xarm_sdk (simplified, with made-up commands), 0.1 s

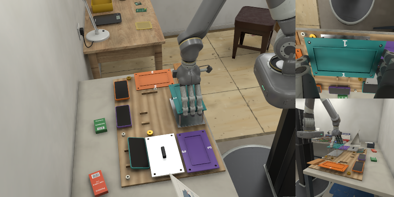R 463 15 105, 3 -1 -100, -15 99 -2, 152, tips 0 -111 164, 30 108 166, 0 108 166, -30 108 166. Base. Camera 560 1025 966, 6 -76 -65, -100 -2 -7
arm.set_servo_cartesian([463.2, 14.7, 105.2, -178.9, 1.7, -171.6])
arm.set_gripper_position(850)
arm.move_thumb(0.0, -111.2, 163.6)
arm.move_index(30.3, 108.2, 166.3)
arm.move_middle(0.0, 108.3, 166.3)
arm.move_ring(-30.3, 108.4, 166.0)
base.move(0.0, 0.0, 0.0)

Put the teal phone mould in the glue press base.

arm.set_servo_cartesian([463.4, 14.7, 100.3, -178.9, 1.8, -171.6])
arm.move_thumb(0.0, -98.9, 170.7)
arm.move_index(30.3, 100.6, 170.6)
arm.move_middle(0.0, 100.6, 170.6)
arm.move_ring(-30.3, 101.9, 169.6)
base.move(-0.1, 0.0, 0.0)
